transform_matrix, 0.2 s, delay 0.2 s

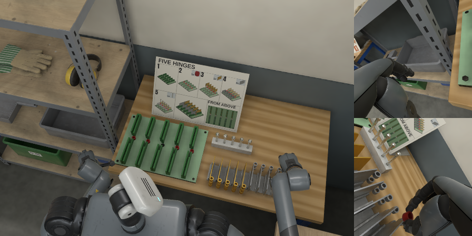R 415 -516 131, 10 -22 -97, 97 23 5, 5, tips 16 30 123, 24 57 125, 6 44 66, -13 41 58. L 386 294 56, 0 0 -100, -82 -57 0, 96, tips 17 13 122, 29 -106 123, 6 -107 125, -18 -107 121. Base. Camera -193 -179 1537, 50 8 -86, 11 -99 -3
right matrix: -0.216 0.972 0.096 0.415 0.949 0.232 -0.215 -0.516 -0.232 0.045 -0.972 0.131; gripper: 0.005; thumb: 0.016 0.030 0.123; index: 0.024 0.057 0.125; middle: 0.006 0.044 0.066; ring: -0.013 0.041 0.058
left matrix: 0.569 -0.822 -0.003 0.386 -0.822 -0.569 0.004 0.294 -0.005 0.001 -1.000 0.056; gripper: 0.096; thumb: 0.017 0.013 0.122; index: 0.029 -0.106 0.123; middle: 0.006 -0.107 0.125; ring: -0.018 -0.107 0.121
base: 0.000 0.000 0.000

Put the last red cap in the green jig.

right matrix: -0.388 0.912 0.134 0.446 0.891 0.408 -0.199 -0.421 -0.236 0.042 -0.971 0.133; gripper: 0.000; thumb: 0.018 0.036 0.122; index: 0.024 0.051 0.123; middle: 0.006 0.044 0.065
left matrix: 0.569 -0.822 -0.003 0.385 -0.822 -0.569 0.003 0.294 -0.004 0.001 -1.000 0.056
base: 0.000 0.000 -0.001
